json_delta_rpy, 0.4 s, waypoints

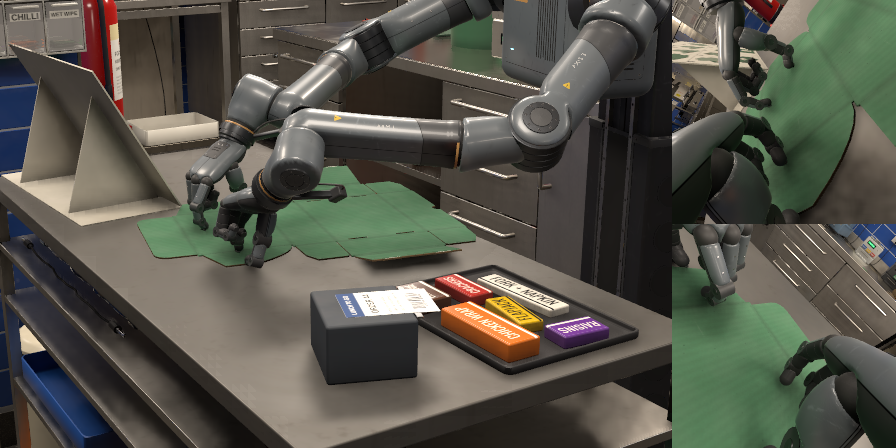R 696 -31 852, 0 -1 -100, 90 44 0, 39, tips 17 8 116, 27 84 117, 6 44 75, -13 40 67. L 701 153 844, 29 -6 -96, -23 96 -13, 27, tips 16 -16 108, 26 -74 109, 6 -44 75, -13 -40 67. Base. Camera 1051 1725 1404, -29 -91 -30, -95 31 -1

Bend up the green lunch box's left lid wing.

{"right": {"position": {"x": -0.2, "y": -0.3, "z": -14.2}, "rotation": {"roll": 0.2, "pitch": -0.1, "yaw": -0.3}, "grip": 0.40, "thumb": {"thumb_x": 4.0, "thumb_y": 2.3, "thumb_z": 1.7}, "index": {"index_x": 0.0, "index_y": 1.2, "index_z": 0.8}, "middle": {"middle_x": 0.0, "middle_y": 0.0, "middle_z": -0.7}, "ring": {"ring_x": 0.0, "ring_y": 0.0, "ring_z": 0.3}}, "left": {"position": {"x": 1.0, "y": -10.8, "z": 16.8}, "rotation": {"roll": -0.7, "pitch": 0.4, "yaw": 0.0}, "grip": 0.13, "thumb": {"thumb_x": 4.0, "thumb_y": -7.0, "thumb_z": -1.9}, "middle": {"middle_x": 0.0, "middle_y": 0.0, "middle_z": 0.1}, "ring": {"ring_x": 0.0, "ring_y": 0.0, "ring_z": 0.6}}}
